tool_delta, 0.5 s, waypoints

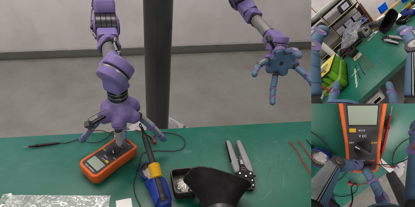R -109 665 639, 0 100 0, -1 0 100, 3, tips 0 -13 175, 133 0 168, -1 10 174, -135 0 167. L 477 566 853, -22 7 -97, -97 -13 21, 195, tips 0 110 179, 110 0 179, 0 -110 179, -110 0 179. Camera 723, 0 62 78, 100 0 0

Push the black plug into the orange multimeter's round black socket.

R500503513500500500497t500526480i488500507m502464469r514500509
